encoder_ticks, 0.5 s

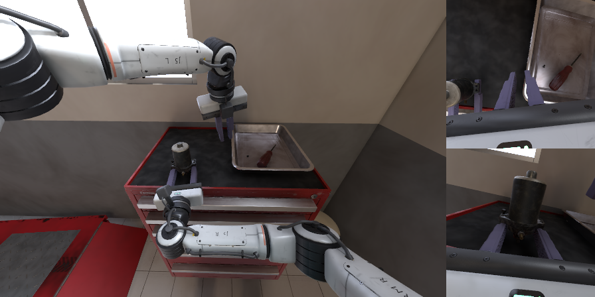R joints 56 -7 -91 82 -34 -82 -92, 577 152 31, 99 13 -1, 13 -99 5, 55. L joints 120 3 -114 60 -67 72 71, 621 4 133, 36 -7 -93, 29 -94 18, 20. Torso joints 360. Camera 159 2 388, 83 2 -56, 2 -100 0
2682,1965,1017,2978,1665,1116,1002,55,3416,2086,750,2736,1283,2864,2856,20,360

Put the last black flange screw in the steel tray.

2682,1964,1018,2979,1664,1115,1001,45,3471,2158,726,2696,1407,3025,3142,20,360
